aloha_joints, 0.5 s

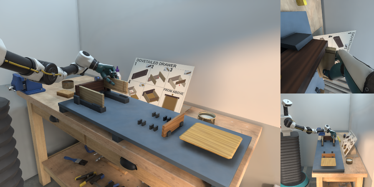R joints 58 -12 31 -65 -73 16, 672 -256 147, -20 -75 -63, 97 -25 -1, 7, tips 15 35 124, 24 57 126, 5 57 126, -10 43 56, -22 41 51. Torso joints 405. Base. Camera -281 -792 462, 88 34 -32, 38 -93 4
[1.011, -0.204, 0.542, -1.127, -1.272, 0.284, 0.07, 0.015, 0.035, 0.124, 0.024, 0.057, 0.126, 0.005, 0.057, 0.126, -0.010, 0.043, 0.056, -0.022, 0.041, 0.051, 0.405, 0.000, 0.000, 0.000]

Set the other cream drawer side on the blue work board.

[1.011, -0.198, 0.485, -1.128, -1.249, 0.342, 0.00, 0.018, 0.052, 0.118, 0.022, 0.047, 0.122, 0.005, 0.051, 0.123, -0.010, 0.043, 0.056, -0.021, 0.041, 0.051, 0.405, 0.000, 0.000, 0.000]
